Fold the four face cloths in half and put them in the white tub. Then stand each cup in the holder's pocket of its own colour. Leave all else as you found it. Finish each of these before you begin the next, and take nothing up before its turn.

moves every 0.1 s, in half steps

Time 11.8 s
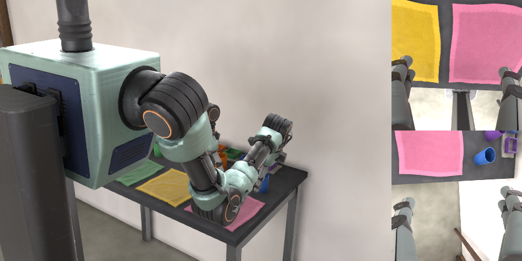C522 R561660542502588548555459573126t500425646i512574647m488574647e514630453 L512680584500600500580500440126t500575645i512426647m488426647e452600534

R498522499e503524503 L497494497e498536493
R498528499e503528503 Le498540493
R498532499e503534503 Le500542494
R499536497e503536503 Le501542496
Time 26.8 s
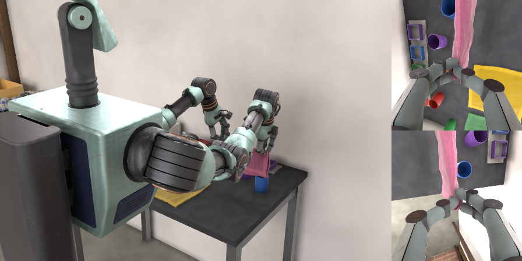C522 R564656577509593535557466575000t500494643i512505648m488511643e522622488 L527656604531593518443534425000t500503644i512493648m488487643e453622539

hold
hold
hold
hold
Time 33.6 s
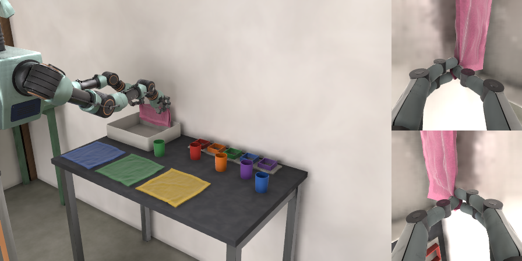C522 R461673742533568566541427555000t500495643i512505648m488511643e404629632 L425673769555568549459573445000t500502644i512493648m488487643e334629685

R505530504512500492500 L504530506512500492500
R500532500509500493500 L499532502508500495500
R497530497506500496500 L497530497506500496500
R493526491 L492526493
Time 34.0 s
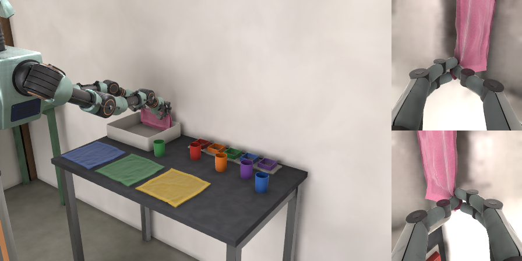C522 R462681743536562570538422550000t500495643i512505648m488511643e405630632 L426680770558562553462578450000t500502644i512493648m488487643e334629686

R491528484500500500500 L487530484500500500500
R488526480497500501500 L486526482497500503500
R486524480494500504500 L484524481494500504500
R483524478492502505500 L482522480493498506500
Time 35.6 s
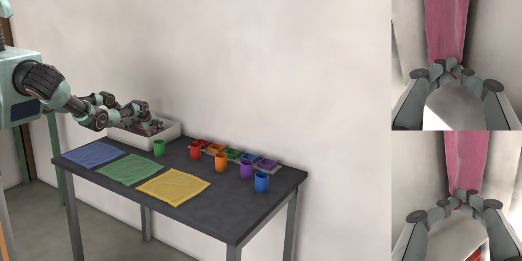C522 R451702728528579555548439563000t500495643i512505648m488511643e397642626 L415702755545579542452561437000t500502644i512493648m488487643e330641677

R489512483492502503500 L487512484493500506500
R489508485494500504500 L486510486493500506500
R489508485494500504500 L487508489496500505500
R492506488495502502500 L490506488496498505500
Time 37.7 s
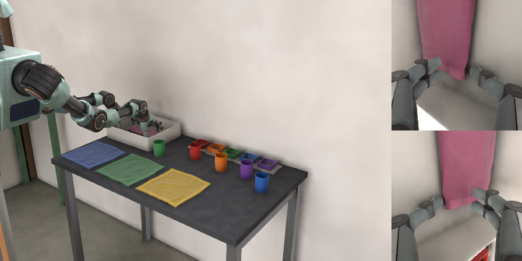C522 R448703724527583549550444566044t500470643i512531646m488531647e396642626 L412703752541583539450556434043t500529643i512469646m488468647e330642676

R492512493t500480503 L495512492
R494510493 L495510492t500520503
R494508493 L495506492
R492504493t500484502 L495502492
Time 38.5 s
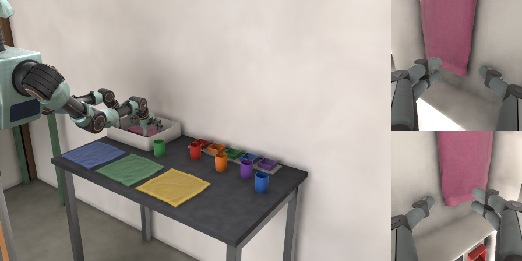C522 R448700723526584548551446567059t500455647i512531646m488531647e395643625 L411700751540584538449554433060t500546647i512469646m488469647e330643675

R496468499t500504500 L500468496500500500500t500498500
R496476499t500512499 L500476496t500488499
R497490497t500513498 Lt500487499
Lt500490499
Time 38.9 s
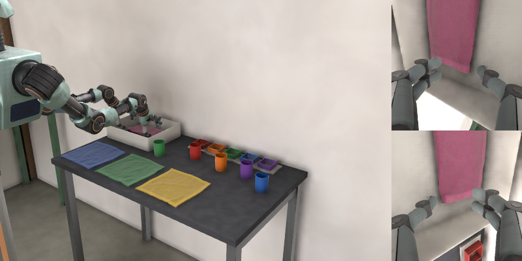C522 R448695723526584548551446567051t500463646i512531646m488531647e394644625 L411696751540584538449554433052t500538646i512469646m488469647e330643674

Lt500494499
hold
R499498497t500501500
R498496495 L499496497
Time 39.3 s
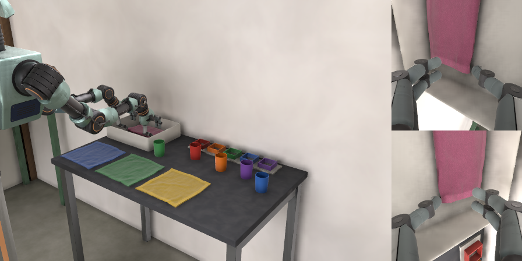C522 R448695724526584548551446567047t500468645i512531646m488531647e394644625 L412696751540584538449554433046t500532645i512469646m488469647e330643674

hold
hold
hold
R495478496497500503500 L495478496495500502500
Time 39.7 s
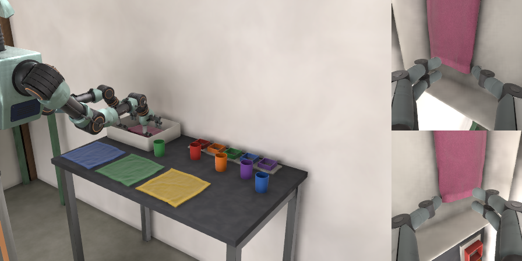C522 R447695723526584548551446567046t500468645i512531646m488531647e394644625 L412696751540584537449554433046t500532645i512469646m488469647e330643674

R490458492491500507500 L490458494491500507500
R485442490486500509500 L485442490488500510500
R480442484482500512500 L480442484484500513500
R479452481482500514500 L479452481482500514500
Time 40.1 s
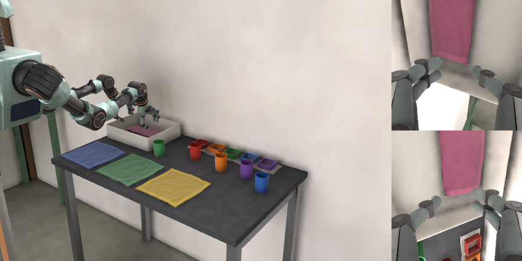C522 R444684721519590539555457572046t500468645i512531646m488531647e395641627 L408685748533590529445543428046t500532645i512469646m488469647e332641676

R476466478482500514500 L478466479479500515500
R475478475479500515500 L475478475478500517500
R474484473475500516500 L472484472478500519500
R472488468474500518500 L472488468478500519500
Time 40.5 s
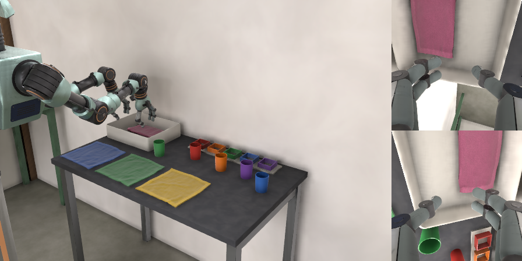C522 R439680715508597523558476578046t500468645i512531646m488531647e397636631 L403681743521597514441524423046t500532645i512469646m488469647e334636679

R471490463475500516500 L473490464478500519500
R474492462477500515500 L474494462480500518500
R475494465480500514500 L476494463483500517500
R480496469485500511500 L478496468484498513500
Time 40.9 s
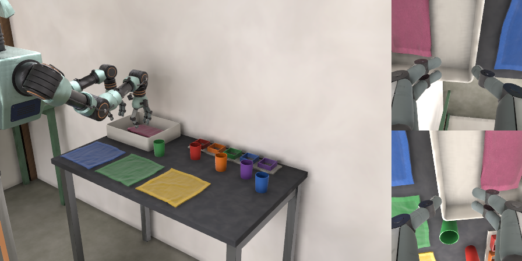C522 R433679708498600508560495580046t500468645i512531646m488531647e398633633 L398680735508600500440505420046t500532645i512469646m488469647e335633681

R484498475488500508500 L483496476490498509500
L490498488494500504500
L496498494
hold
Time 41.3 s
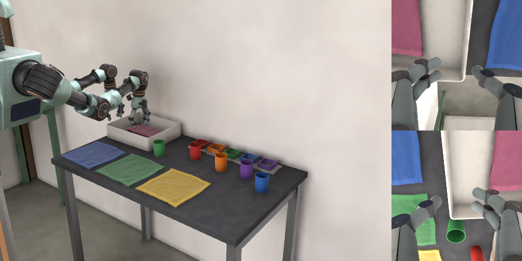C522 R432679705495600504560500580046t500468645i512531646m488531647e398633633 L396680733505600496440500420046t500532645i512469646m488469647e335633681

hold
B499498500
B497493500
B494485500
B491477500
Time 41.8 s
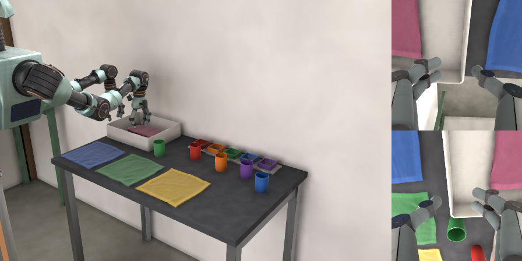C522 R433680703495600504560500580046t500468645i512531646m488531647e400633630 L397680731506600496440500420046t500532645i512469646m488469647e337633678

B488469500
B485462500
B482456500
B479450500
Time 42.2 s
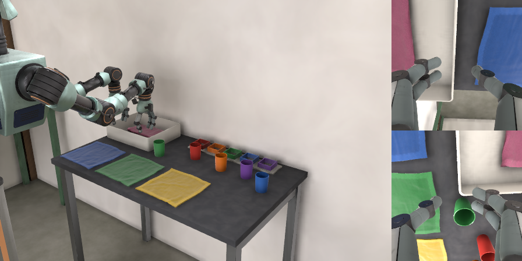C522 R442680689495600504560500580046t500468645i512531646m488531647e408633616 L406680716506600496440500420046t500532645i512469646m488469647e345633664

B477445500
B476441500
B475438500
B474436500
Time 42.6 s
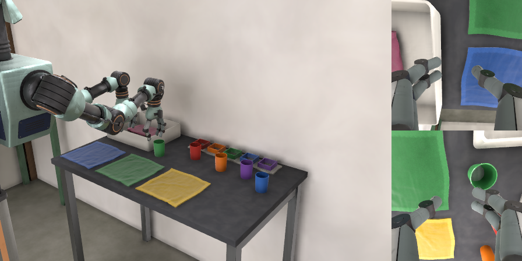C522 R456679665495600504560500580046t500468645i512531646m488531647e422633593 L420680693506600496440500420046t500532645i512469646m488469647e359633641

R499498497 B473434500
B472433500
B473434500
B473434500
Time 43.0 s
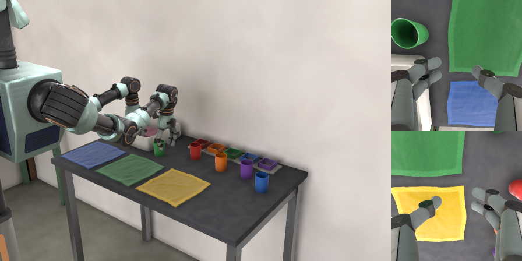C522 R471679639495600504560500580046t500468645i512531646m488531647e437633566 L435680667506600496440500420046t500532645i512469646m488469647e374633614

B475437500
B476440500
B477444500
B479451500
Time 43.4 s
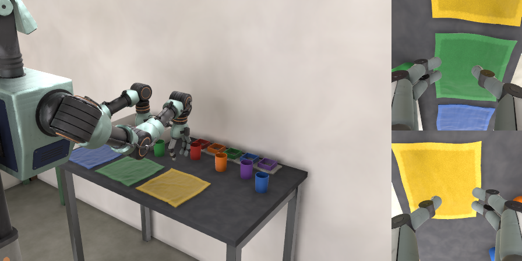C522 R486679615495600504560500580046t500468645i512531646m488531647e451633543 L450680642505600496440500420046t500532645i512469646m488469647e388633591

L496498500500500500500 B481454500
B485461501
B488468500
B490476500
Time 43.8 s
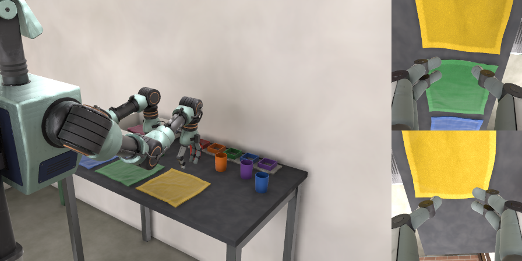C522 R495679599495600504560500580046t500468645i512531646m488531647e461633527 L459679626505600496440500420046t500532645i512469646m488469647e398632575

L494500504 B493483500
B496491500
hold
hold
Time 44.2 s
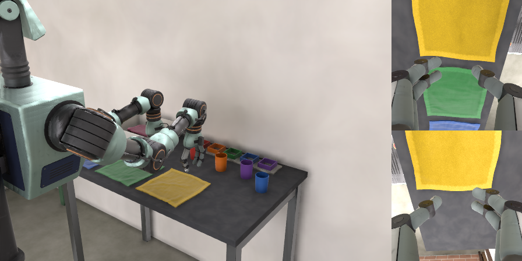C522 R498679594495600504560500580046t500468645i512531646m488531647e464633522 L462680622505600496440500420046t500532645i512469646m488469647e401633570

hold
hold
hold
hold
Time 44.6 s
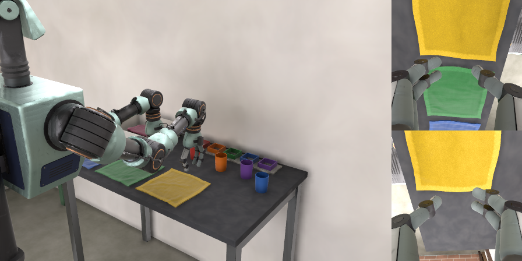C522 R497679595495600504560500580046t500468645i512531646m488531647e463633522 L461680623505600496440500420046t500532645i512469646m488469647e401633570

hold
hold
R499508497 L498508499
R499518497500502500500 L501518498500502500500
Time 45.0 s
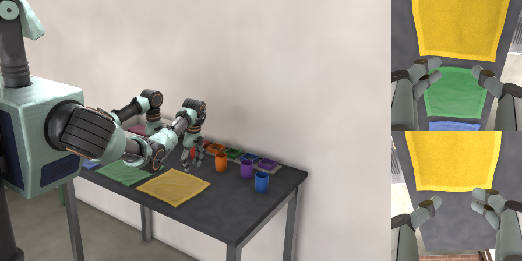C522 R497680595495600504560500580046t500468645i512531646m488531647e464633522 L461680622505600496440500420046t500532645i512469646m488469647e401633570

R500530496 L503530499
R501538496500502500500 L504536500502502501500
R501544496500502500500 L503542499502502501500
R500542496501504498500 L503542499500504500500
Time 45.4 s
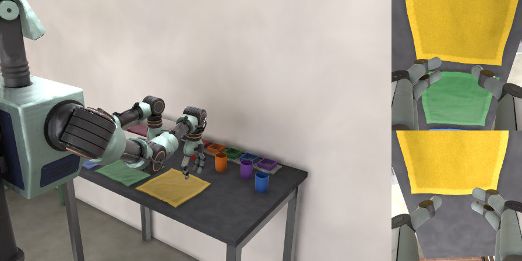C522 R498688595495600504561500579046t500468645i512531646m488531647e464634521 L462688623504600497439500421046t500532645i512469646m488469647e401632571

R500542496 L501542498
R500542496498502499500 L500540500500502500500
R500536496500502500500 L500538500502502501500
R499534497500502500500 L498534499
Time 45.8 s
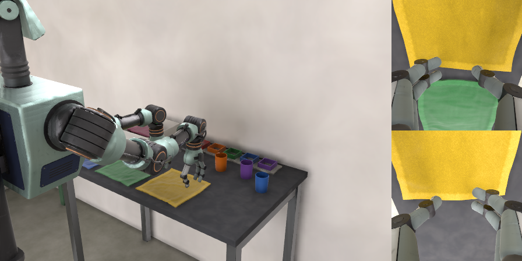C522 R498697594496600503563500578046t500468645i512531646m488531647e465634521 L463697623504600496437500422046t500532645i512469646m488469647e401630573

R499532497500502500500 L497530497
R499526497 L497526497501502498500
R499526497 L499524497
R497524497 L497524497500500500500
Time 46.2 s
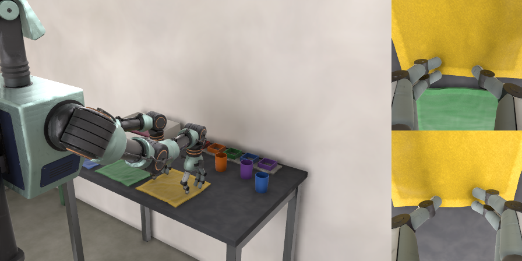C522 R498704594496600503564500577046t500468645i512531646m488531647e466633521 L463704623504600497436500423046t500532645i512469646m488469647e402627574

R497516497 L497516497
R497510497 L495508496
L494502493
L494502493e502490505
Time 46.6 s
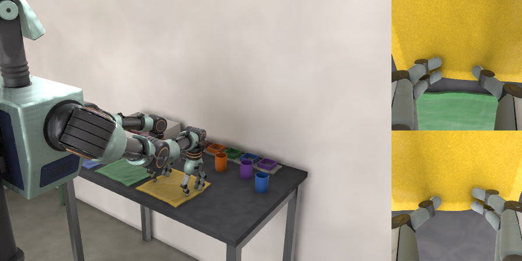C522 R498707594496600504564500577046t500468645i512531646m488530646e467631522 L464707623504600497436500423046t500532645i512469646m488469646e403621577

hold
hold
Rt500504500i500496500m500497500 Lt500496500i500504500m500504500
Rt500505500m500496500
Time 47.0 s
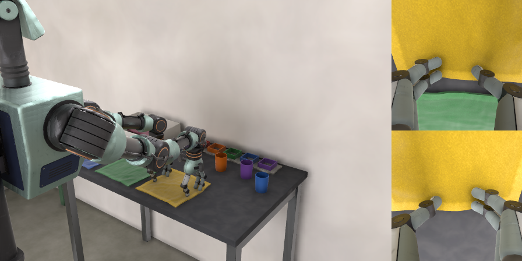C522 R498707594496600504564500577044t500469645i512530646m488530646e467631522 L464707623504600497436500423044t500531645i512470646m488470646e404619578

Ri500495500 Lt500495500i500504500
Rt500505500i500495500m500496500 Lt500495500i500504500m500504500
Rt500505500i500495500 Lt500495500i500504500m500504500
Rt500505500i500495500m500496500 Lt500495500i500505500
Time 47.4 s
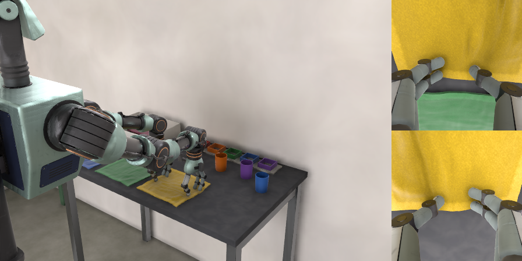C522 R498707595496600504564500577037t500473646i512525647m488529646e467631522 L464707623504600497436501423038t500527646i512474646m488470646e404619578

Rt500506500i500495500m500501500 Lt500495500m500500501
Rt500506500i500495500 Lt500494500i500505500
Rt500506500i500495500 Lt500494499i500505500
Rt500507499i500495500 Lt500494499i500505500
